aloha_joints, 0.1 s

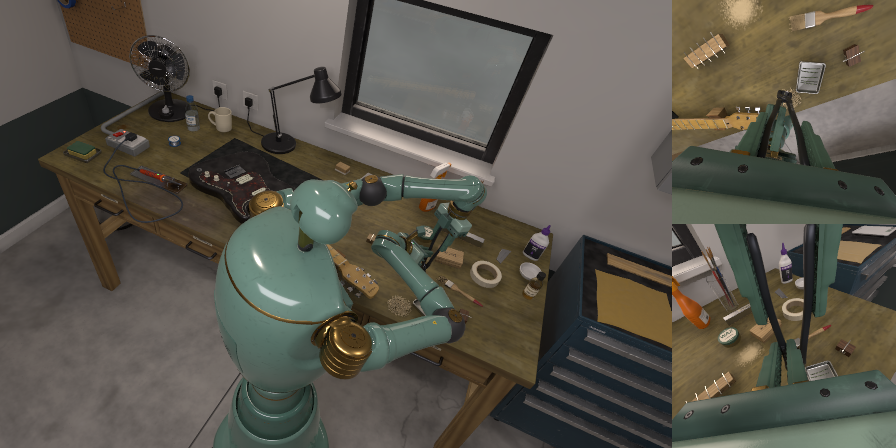R joints 83 8 -86 108 63 -127 130, 530 26 206, 88 -2 -48, 2 -100 7, 9. L joints 106 -8 -83 30 156 -145 99, 549 13 259, -21 1 -98, 0 -100 -1, 45. Torso joints 367. Base. Camera -288 -636 1225, 40 60 -69, 88 -45 12
[1.850, -0.142, -1.448, 0.532, 2.725, -2.528, 1.727, 0.40, 1.456, 0.141, -1.497, 1.884, 1.094, -2.220, 2.264, 0.08, 0.367, 0.000, 0.000, 0.000]

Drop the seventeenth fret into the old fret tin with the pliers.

[1.855, -0.137, -1.450, 0.543, 2.727, -2.530, 1.734, 0.30, 1.453, 0.139, -1.496, 1.885, 1.103, -2.225, 2.267, 0.00, 0.367, 0.013, -0.026, -0.017]
